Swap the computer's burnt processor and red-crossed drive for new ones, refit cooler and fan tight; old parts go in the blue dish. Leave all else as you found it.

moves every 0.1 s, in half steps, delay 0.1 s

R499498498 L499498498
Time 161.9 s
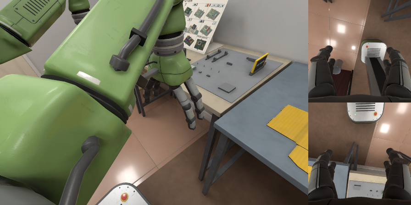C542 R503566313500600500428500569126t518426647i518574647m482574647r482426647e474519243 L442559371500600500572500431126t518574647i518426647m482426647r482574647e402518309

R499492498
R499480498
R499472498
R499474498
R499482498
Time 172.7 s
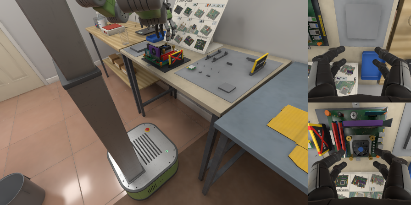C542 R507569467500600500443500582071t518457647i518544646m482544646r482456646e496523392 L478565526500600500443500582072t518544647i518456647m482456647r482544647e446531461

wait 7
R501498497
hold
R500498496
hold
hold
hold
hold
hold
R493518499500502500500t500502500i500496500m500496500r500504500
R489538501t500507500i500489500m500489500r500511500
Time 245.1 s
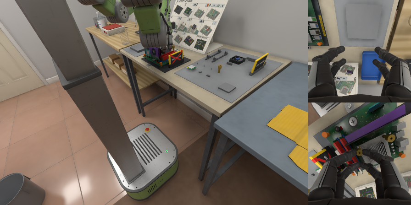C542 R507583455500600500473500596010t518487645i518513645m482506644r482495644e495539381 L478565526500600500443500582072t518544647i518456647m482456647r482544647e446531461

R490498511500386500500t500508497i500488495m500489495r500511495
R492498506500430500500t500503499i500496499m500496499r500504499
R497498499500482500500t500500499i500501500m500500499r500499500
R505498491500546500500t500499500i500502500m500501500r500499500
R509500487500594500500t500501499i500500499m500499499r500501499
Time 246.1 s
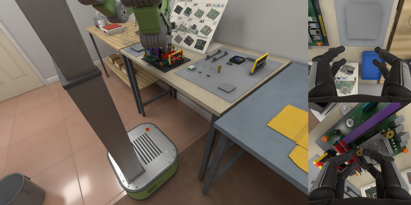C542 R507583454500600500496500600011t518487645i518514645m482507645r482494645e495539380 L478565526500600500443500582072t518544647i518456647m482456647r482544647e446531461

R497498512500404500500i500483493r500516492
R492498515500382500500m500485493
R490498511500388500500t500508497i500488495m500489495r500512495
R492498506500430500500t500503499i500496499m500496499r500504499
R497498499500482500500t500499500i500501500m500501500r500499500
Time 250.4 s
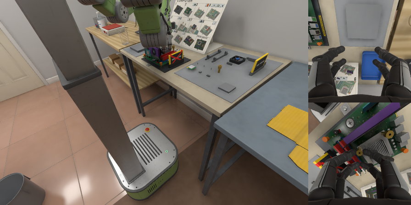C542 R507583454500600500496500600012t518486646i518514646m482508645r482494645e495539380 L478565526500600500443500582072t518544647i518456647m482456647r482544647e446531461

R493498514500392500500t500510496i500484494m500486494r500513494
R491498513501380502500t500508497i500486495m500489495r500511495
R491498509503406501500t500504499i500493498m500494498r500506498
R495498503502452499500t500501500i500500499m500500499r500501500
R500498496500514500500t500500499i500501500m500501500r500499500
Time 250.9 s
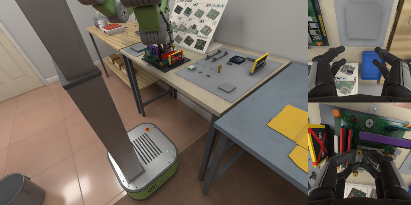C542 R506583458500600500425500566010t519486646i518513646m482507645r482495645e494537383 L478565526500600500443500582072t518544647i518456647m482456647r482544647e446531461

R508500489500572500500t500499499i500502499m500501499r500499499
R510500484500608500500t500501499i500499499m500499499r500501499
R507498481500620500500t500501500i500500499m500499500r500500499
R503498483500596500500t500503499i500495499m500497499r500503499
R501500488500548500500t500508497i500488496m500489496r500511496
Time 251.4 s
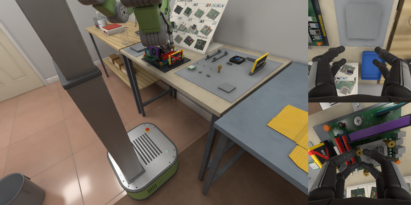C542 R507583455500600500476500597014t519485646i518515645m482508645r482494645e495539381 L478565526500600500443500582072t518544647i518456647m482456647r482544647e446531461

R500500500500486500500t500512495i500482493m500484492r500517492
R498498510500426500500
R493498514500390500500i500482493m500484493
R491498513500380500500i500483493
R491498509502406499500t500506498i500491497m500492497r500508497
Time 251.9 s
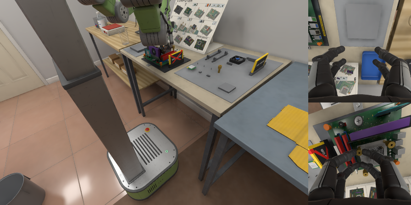C542 R507583456500600500453500588010t519487645i518512645m482507645r482496644e495538382 L478565526500600500443500582072t518544647i518456647m482456647r482544647e446531461

R495498503502454499500t500501500i500500499m500500499r500501500
R502498495500514500500t500499500i500501500m500501500r500499500
R507500488500572500500t500499499i500502499m500501499r500499499
R508500485500608500500t500501499i500499499m500499499r500501499
R507498481500620500500t500500499i500499500m500500499r500500499
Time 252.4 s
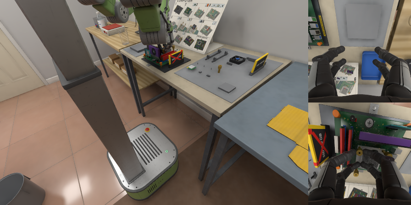C542 R506583457500600500437500578014t519485646i518515645m482509645r482494645e495538382 L478565526500600500443500582072t518544647i518456647m482456647r482544647e446531461

R503498483500594500500t500502499i500496499m500497499r500503499
R502500490500548500500t500507498i500489496m500490496r500510496
R500500500500486500500t500511496i500483493m500484493r500516492
R497498508500426500500
R493498514500392500500t500510496m500485493
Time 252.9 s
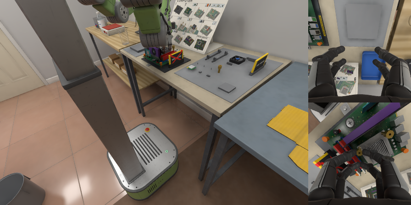C542 R507583455500600500490500600010t519487645i518513645m482507644r482496644e495539381 L478565526500600500443500582072t518544647i518456647m482456647r482544647e446531461

R491498513500380500500
R491498509503406501500t500505498i500492497m500492497r500508497
R495498503503454501500t500501500i500501500m500500501r500501500
R502498495500514500500t500499500m500501500r500499500
R508500489500572500500t500499500i500502500m500501500r500499500
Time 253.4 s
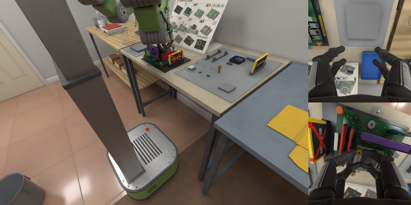C542 R505583458500600500421500562011t519486645i518513645m482508645r482495645e494537383 L478565526500600500443500582072t518544647i518456647m482456647r482544647e446531461

R508500485500608500500t500500499i500499500m500499499r500501499
R507498481500620500500m500499499r500501499
R503498483500596500500t499501500i500498500m500498500r500501500
R502498490500548500500t499506499i500491497m500491497r500508497
Rt500511496i500484493m500484493r500515493
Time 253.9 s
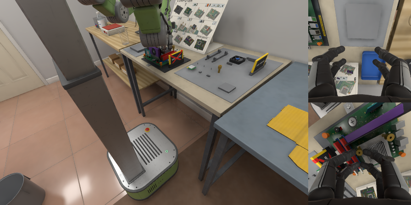C542 R507583455500600500492500600014t519485645i518515645m482508645r482494645e495539380 L478565526500600500443500582072t518544647i518456647m482456647r482544647e446531461

Ri500484493m500485492r500515492
Rt500511496i500483493m500484492r500516492
Ri500484493
hold
R498500501500474500500
R497500508500426500500m500485493r500515493
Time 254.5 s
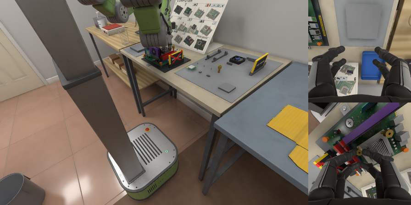C542 R507583454500600500497500600010t518487645i518513645m482506644r482496644e495539380 L478565526500600500443500582072t518544647i518456647m482456647r482544647e446531461

R493498514500392500500t500510496i500485494m500486493
R489498514502380499500
R491498509502406499500t500505498i500493497m500493497r500507497
R495498503500454500500t500501500i500501500m500499500r500500499
R500500496500516500500t500499500m500501500r500499500
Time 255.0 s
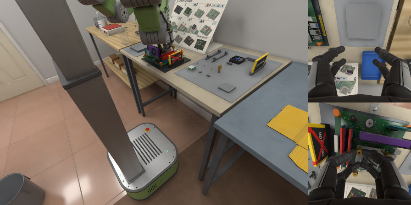C542 R506583458500600500424500565010t518487646i518513645m482507645r482496645e494537383 L478565526500600500443500582072t518544647i518456647m482456647r482544647e446531461

R506500490500574500500t500499500i500501500m500501500r500499500
R508500483500608500500i500499500m500500499r500501500
R507498481500620500500i500501500r500500499
R505498482502594499500t500504499i500496499m500496499r500503499
R502498490502546499500t500509497i500488496m500489496r500510496
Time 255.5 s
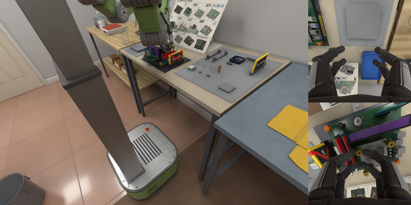C542 R507583455500600500476500597014t518485646i518515646m482509645r482494645e495538381 L478565526500600500443500582072t518544647i518456647m482456647r482544647e446531461

R500500500500486500500t500513495i500482493m500483492r500516492
R497500508500428500500t500511495
R493498514500392500500m500485493r500515493
R489498514500380500500t500510496i500486494m500487494r500513494
R491498509500406500500t500505498i500493497m500493497r500507497
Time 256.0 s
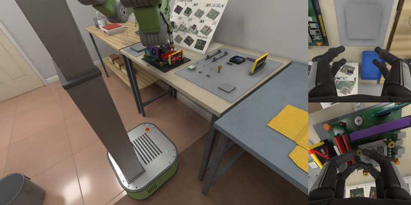C542 R507583456500600500453500588010t518487645i518513645m482506645r482495645e495538382 L478565526500600500443500582072t518544647i518456647m482456647r482544647e446531461

R495498503500454500500t500501500i500501500m500499500r500500499
R500498496500514500500t500499500i500501500m500501500r500499500
R506498490500572500500t500499500i500501500m500501500r500499500
R510500484502608499500r500501500
R506500480502620499500r500500499
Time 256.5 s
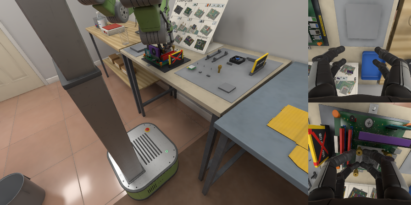C542 R506583457500600500437500578014t518485646i518514645m482508645r482493645e495537383 L478565526500600500443500582072t518544647i518456647m482456647r482544647e446531461

R503500483500594500500t500504499i500495499m500496499r500503499
R502498490500548500500t500509497i500488496m500489496r500510496
R500498500500486500500t500513495i500482493m500483492r500516493
R497498508500426500500m500485492r500515492
R493498514500392500500i500485493m500486493r500514493
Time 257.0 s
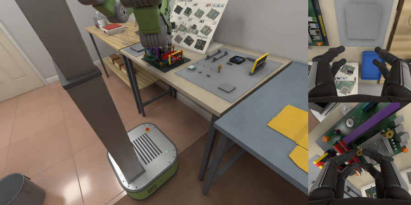C542 R507583455500600500490500600010t518487646i518513645m482506645r482495645e495539381 L478565526500600500443500582072t518544647i518456647m482456647r482544647e446531461

R491498513500380500500t500509497i500487495m500488495r500512495
R491498509501406502500t500505499i500494498m500494498r500506498
R495498503501454502500t500501500i500500501m500499500r500501500
R501498497500514500500t500499500i500501500m500501500r500499500
R506500490500572500500t500499499i500501499m500501499r500499499
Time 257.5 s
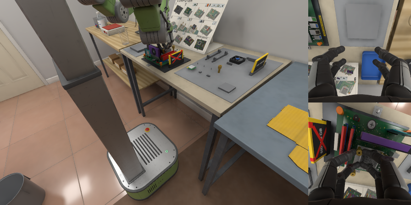C542 R505583458500600500421500562011t519486647i518513646m482507646r482494645e494537383 L478565526500600500443500582072t518544647i518456647m482456647r482544647e446531461

R509500482502608499500t500501499i500499499m500499499r500501499
R506500480500620500500t500501499i500500499m500499499r500501499
R503498483500596500500t500503500i500497500m500498500r500502500
R502498490500546500500t500508497i500489496m500491496r500509496
R500500500500486500500t500513495i500483493m500484492r500515493
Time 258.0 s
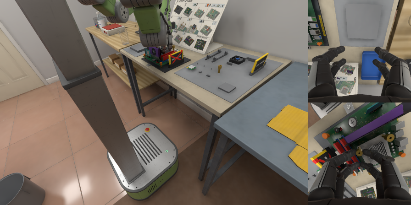C542 R507583455500600500491500600013t518485646i518514645m482508645r482493645e495539380 L478565526500600500443500582072t518544647i518456647m482456647r482544647e446531461

R497500508500428500500
R493498514500392500500t500510496i500485494m500486494r500513494
R491498513500380500500t500509496i500487495m500488495r500512495
R491498509502406499500t500505498i500493497m500494497r500506497
R495498503502454499500t500501500i500500499m500500499r500501500
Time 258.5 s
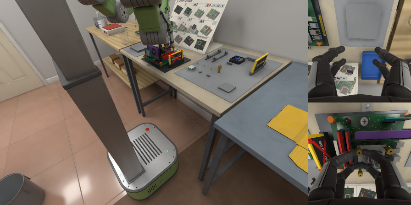C542 R506583457500600500435500576010t519487646i518513645m482506645r482495645e495537383 L478565526500600500443500582072t518544647i518456647m482456647r482544647e446531461

R501498497500514500500t500499500i500501500m500501500r500499500
R506500490500572500500t500499500i500502500m500501500r500498500
R510500484500608500500t500500499i500499500m500499499r500500499
R506500480500620500500t500500499i500501500m500500499r500500499
R503498483500594500500t500501500m500501501r500500501
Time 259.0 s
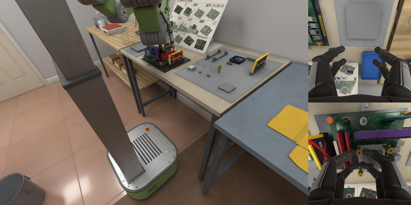C542 R507583456500600500456500590014t519485646i518515645m482508645r482493645e495538382 L478565526500600500443500582072t518544647i518456647m482456647r482544647e446531461

R502498490500546500500t500507498i500492498m500494498r500505498
Rt500512496i500485494m500487494r500512494
Rt500512495i500483493m500484492r500516492
Rt500512495m500485493
hold
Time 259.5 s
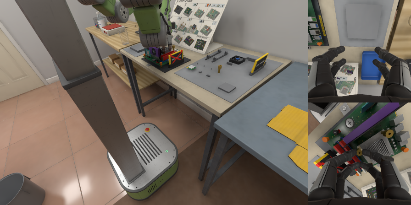C542 R507583454500600500497500600010t519487646i518513645m482506644r482495644e495539380 L478565526500600500443500582072t518544647i518456647m482456647r482544647e446531461

hold
R498498505500452500500t500511496i500486495m500487494r500513494
R495498513500402500500t500510496
R492498515502380499500i500487495m500488495r500512495
R490500511502388499500t500507497i500491496m500491496r500509496
R492498506500430500500t500502499i500497499m500497499r500503499
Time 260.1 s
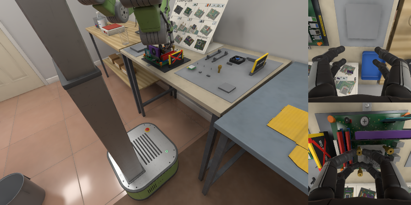C542 R506583457500600500435500576010t519487646i518513645m482506645r482495645e495537382 L478565526500600500443500582072t518544647i518456647m482456647r482544647e446531461

R497500499500482500500t500499500i500501500m500500499r500499500
R503500492500546500500t500499500i500501500m500501500
R509500487500594500500t500501500m500500499
R509498482500616500500t500500499i500501500
R504498480500612500500t500501499i500499500m500501500
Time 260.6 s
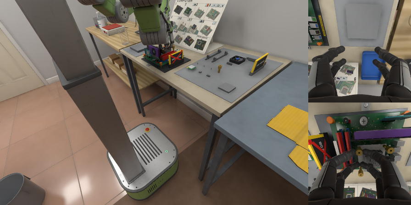C542 R507583456500600500456500590014t519485646i518515646m482508645r482493645e495537382 L478565526500600500443500582072t518544647i518456647m482456647r482544647e446531461

R502498486502572499500t500507498i500491497m500493498r500507497
R500500496500518500500t500511496i500484494m500487494r500512494
R498500505500454500500t500512495i500482492m500484492r500516492
R497498512500406500500i500483493m500485493
R493498514500384500500r500515493
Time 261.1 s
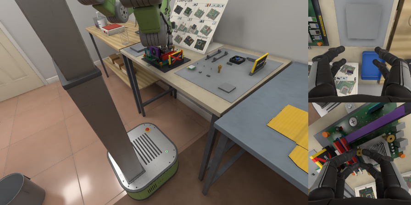C542 R507583455500600500473500596010t519487645i518513645m482506644r482495644e495538381 L478565526500600500443500582072t518544647i518456647m482456647r482544647e446531461

R490498511500388500500t499509497i500488495m500489495r500511495
R492498506502428499500t500503499i500496498m500496498r500504498
R497498499503482501500t500499500i500501500m500501500r500499500
R506498493500546500500m500501500r500499500
R509500487500594500500m500499500r500501500
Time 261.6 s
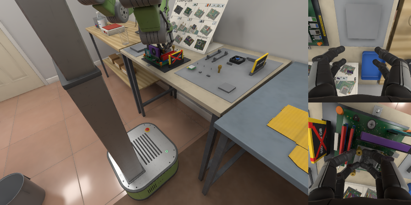C542 R506583457500600500425500566013t519485646i518514645m482507645r482493645e494537383 L478565526500600500443500582072t518544647i518456647m482456647r482544647e446531461

R508500483500616500500m500500499r500500499
R504500480500612500500t499500500i500501500m500502501r500498501
R502498486500572500500t499505498i500494498m500495498r500505498
R499498494500518500500t500510496i500486495m500488495r500512495
R498498505500454500500t500512495i500482492m500484492r500516492
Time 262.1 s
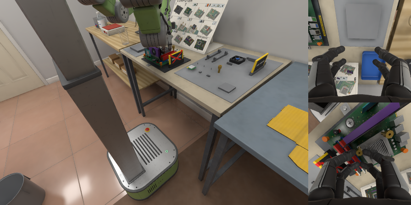C542 R507583454500600500496500600012t518486645i518514645m482507645r482494645e495539380 L478565526500600500443500582072t518544647i518456647m482456647r482544647e446531461

R497498512500406500500i500483493
R492498515500384500500r500515493
R490498511500388500500t500509497i500488495m500489495r500511495
R492498506501428502500t500503499i500496499m500496499r500504499
R497498499503482501500t500499500i500501500m500501500r500499500
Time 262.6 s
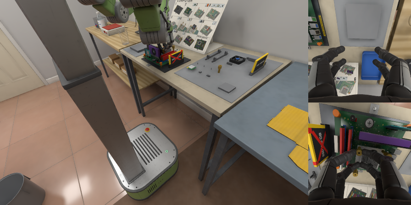C542 R506583458500600499424500565010t518486646i518512645m482506644r482495645e494537383 L478565526500600500443500582072t518544647i518456647m482456647r482544647e446531461

R505498491502546499500i500502500m500501500r500499500
R509500487500594500500t500501499i500499499m500499499r500501499
R509500482500616500500t500501499i500500499m500499499r500500499
R505498482500612500500t500501500i500500501m500501500r500499500
R502498486500572500500t500506499i500492498m500494498r500507498
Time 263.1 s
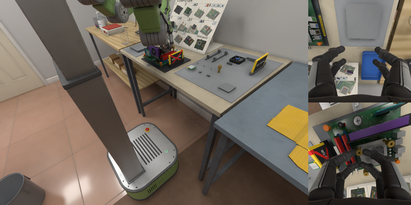C542 R507583455500600500476500597014t518485645i518515645m482508644r482493645e495538381 L478565526500600500443500582072t518544647i518456647m482456647r482544647e446531461

R499500494500518500500t500510496i500485494m500487494r500514494
R498500505500454500500t500512495i500483492m500485493r500516492
R495498513500406500500i500483492m500485493r500516492
R491498513500384500500i500483493
R490498511500388500500t500508497i500487495m500489495r500511495
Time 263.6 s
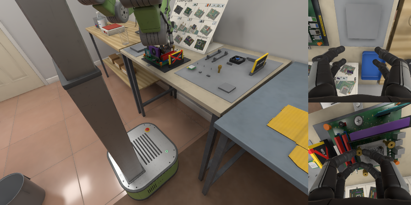C542 R507583456500600500453500588010t518487645i518512645m482506644r482495644e495538382 L478565526500600500443500582072t518544647i518456647m482456647r482544647e446531461

R492498506500428500500t500503499i500496499m500496499r500504499
R497498499500482500500t500499500i500501500m500501500r500499500
R505498491502546499500i500501500r500499500
R509500487502594499500t500501499i500499499m500499499r500501499
R509500482500616500500t500501499i500500499m500499499r500500499
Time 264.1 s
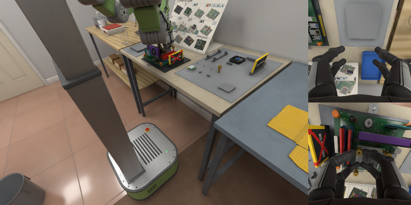C542 R506583457500600500437500578013t518485646i518514646m482508645r482493645e494537383 L478565526500600500443500582072t518544647i518456647m482456647r482544647e446531461

R505498482500612500500t500499501i500501501m500503502r500498501
R502498486500572500500t500504499i500493498m500496499r500505498
Rt500510497i500486495m500488495r500513495
R501500497500504500500t500510496i500485494m500486494r500514494
Rt500507497i500488495m500490495r500510495
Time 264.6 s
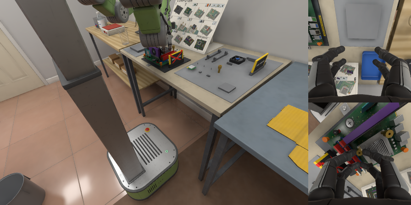C542 R507583454500600500497500600010t518487646i518513645m482507645r482495644e495539380 L478565526500600500443500582072t518544647i518456647m482456647r482544647e446531461

R499498498t500503499i500495498m500496498r500504498
Rr500503499
R499498498500492500500t500503499
R498498505500450500500t500504498i500493498m500495498r500505498
R494498511501406502500
R491498513501384502500t500505499m500494498r500506498
R490498511502388499500t500504499r500505498
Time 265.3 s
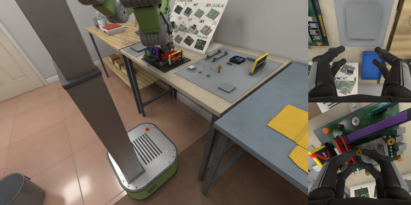C542 R507583456500600500463500593011t519486646i518513646m482507645r482495645e495538382 L478565526500600500443500582072t518544647i518456647m482456647r482544647e446531461

R494498505502430499500t500502499i500498499m500498499r500502499
R497500499500482500500t500500499i500501500m500501500r500499500
R506500493500546500500t500499500i500502500r500498500
R509498487500594500500t500501500i500500499r500500499
R509498482500616500500t500499500i500501500r500499500
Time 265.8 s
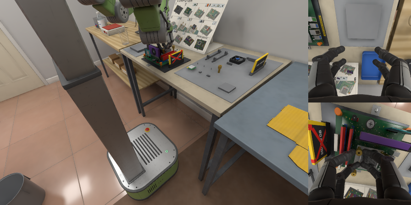C542 R506583457500600500430500572014t519485646i518514646m482509645r482494645e495537383 L478565526500600500443500582072t518544647i518456647m482456647r482544647e446531461

R504500480500612500500t500499500i500502501m500502501r500497501
R502500486500572500500t500504499i500494499m500495499r500504499
R499498494500518500500t500510497i500486495m500489495r500510495
R498498505500454500500t500513495i500482492m500483492r500517492
R495498513500406500500
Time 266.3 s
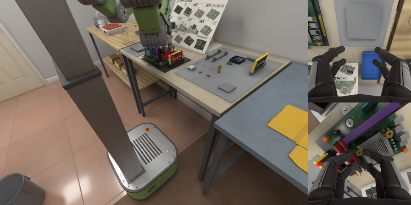C542 R507583454500600500495500600011t519486646i518513646m482507645r482494645e495539380 L478565526500600500443500582072t518544647i518456647m482456647r482544647e446531461

R492498515500384500500
R490498511502388499500t500508497i500488495m500489495r500510495
R492498506502428499500t500503499i500496499m500496499r500504499
R498498501500482500500t500499500i500501500m500501500r500499500
R506498493501546502500t500499500i500501500r500499500
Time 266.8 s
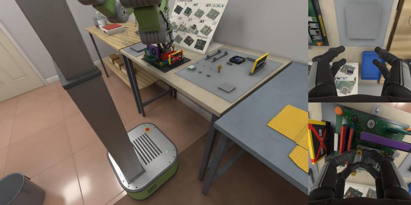C542 R505583458500600500422500562011t519486646i518513645m482507645r482495645e494537383 L478565526500600500443500582072t518544647i518456647m482456647r482544647e446531461

R509498487500594500500t500501499i500500499m500499499r500501499
R509500481500616500500t500501500m500500499r500500499
R504498480500614500500i500499500m500500501r500499501
R502498486500572500500t500506498i500491498m500493498r500506498
R500500496500518500500t500511496i500484494m500485494r500514494
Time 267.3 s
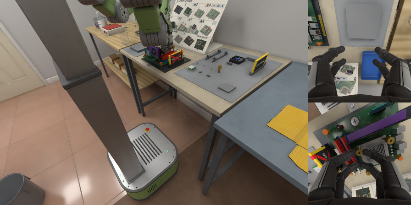C542 R507583455500600500485500599014t519485646i518514645m482508645r482493645e495538381 L478565526500600500443500582072t518544647i518456647m482456647r482544647e446531461

R498500505500454500500t500512495i500482493m500484492r500516492
R496498511500406500500i500484493r500515493
R493498512500384500500t499510496i500486494m500487494r500513494
R490498511500388500500t500507497i500490496m500491496r500509496
R492498506500428500500t500502499i500496499m500497499r500503499
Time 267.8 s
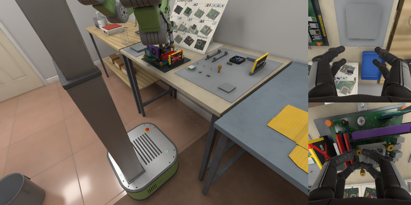C542 R506583457500600500444500583010t519486646i518512645m482506645r482495645e495537382 L478565526500600500443500582072t518544647i518456647m482456647r482544647e446531461

R497498499502482499500t500499500i500501500m500501500r500499500
R506500493502546499500t500499500i500501500
R509500487500594500500t500501500
R509498482500616500500t500500499
R504498480500612500500t500501500i500499500r500500501
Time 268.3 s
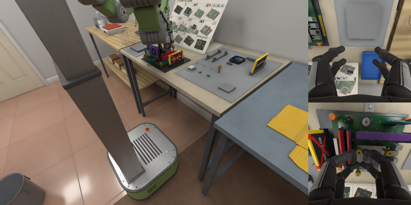C542 R506583457500600500446500584014t519484646i518514646m482508646r482493645e495537382 L478565526500600500443500582072t518544647i518456647m482456647r482544647e446531461

R502500486500570500500t500506498i500491497m500492497r500507497
R500500496500518500500t500511496i500484493m500485493r500514493
R498498505500456500500t500512495i500482492m500483492r500516492
R496498511500406500500
R493498512500384500500i500485494m500486493r500514493
